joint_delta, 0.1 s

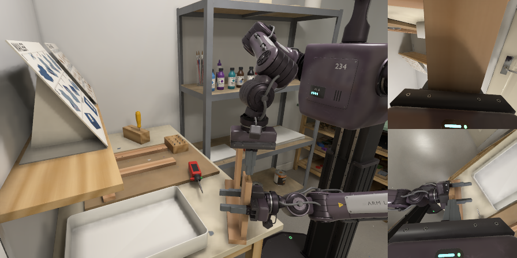R joints 113 -14 -118 61 -70 36 106, 518 101 252, 0 1 -100, 87 -50 0, 0. L joints 25 39 -76 92 41 0 43, 567 56 134, 88 -47 2, 47 88 0, 59. Torso joints 785. Base. Camera 861 525 574, -36 -86 -36, -92 39 -1

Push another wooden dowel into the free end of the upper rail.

R485496493494507493500500 L499498500493502505502490 B500500500
